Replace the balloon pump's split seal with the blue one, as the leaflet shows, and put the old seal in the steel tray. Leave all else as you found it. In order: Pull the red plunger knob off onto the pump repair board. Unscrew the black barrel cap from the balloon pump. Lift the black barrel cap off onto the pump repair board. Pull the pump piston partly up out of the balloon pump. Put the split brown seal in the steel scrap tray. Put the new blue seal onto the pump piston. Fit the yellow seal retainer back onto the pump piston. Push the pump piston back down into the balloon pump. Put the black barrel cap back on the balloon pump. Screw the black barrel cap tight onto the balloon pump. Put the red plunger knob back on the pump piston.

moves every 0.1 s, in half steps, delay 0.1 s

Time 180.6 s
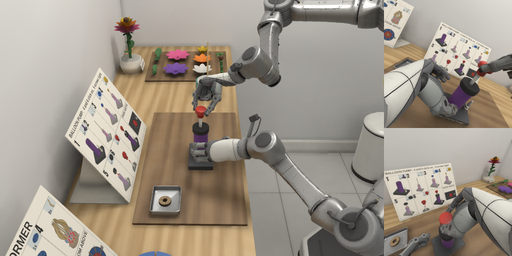C534 R506672525460582459428500570018t515526634i517572635m507549568r489546560e581619608 L511696510469550581593500536069t512492634i525407636m507406636r489405632e597681405

R504516500t503535487
R504518500t503535487
R502522501t503535487
Rt503535487
Rt504535487
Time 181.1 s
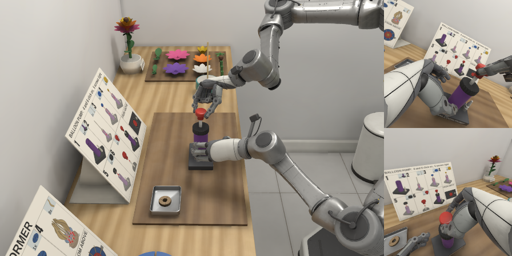C534 R506674525459582459428499570018t515527634i517573635m507549568r489546560e581622607 L511696510469550581593500536069t512492634i525407636m507406636r489405632e597681405

Rt504535487
Rt504535487
Rt504535487
Rt504535487
Rt504535487
Rt504535487
Rt504535487
R503508499t504535487e498496496
R503496499t504535487e498490499
R502484501t504535487e497484498
R502472501t504535487
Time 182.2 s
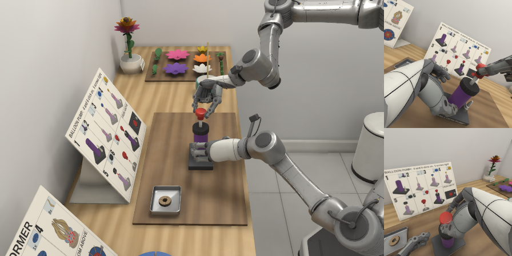C534 R506673525460582459428500570018t515527634i517573635m507549568r489546560e581620607 L511696510469550581593500536069t512492634i525407636m507406636r489405632e597681405

R503466499t504535487
R504470500t503535487
R503482502t503535487
Rt503535487
Rt503535487i505466486
